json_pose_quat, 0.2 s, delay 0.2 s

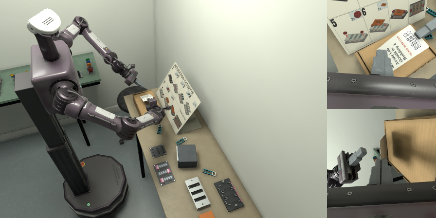R 524 34 1013, -1 95 -31, 0 -31 -95, 0. L 514 156 1038, 63 -43 -65, -57 -82 0, 0. Base. Camera 227 -1103 2236, 22 63 -75, 94 -33 0
{"right": {"position": [0.524, 0.034, 1.013], "rotation": [0.589, -0.808, -0.002, 0.005], "gripper": 0.000}, "left": {"position": [0.514, 0.156, 1.038], "rotation": [0.124, 0.867, -0.268, 0.401], "gripper": 0.000}, "base": [0.000, 0.000, 0.000]}

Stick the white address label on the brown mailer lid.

{"right": {"position": [0.524, 0.029, 0.976], "rotation": [0.587, -0.810, -0.004, 0.002]}, "left": {"position": [0.516, 0.135, 0.982], "rotation": [0.125, 0.865, -0.268, 0.405]}}
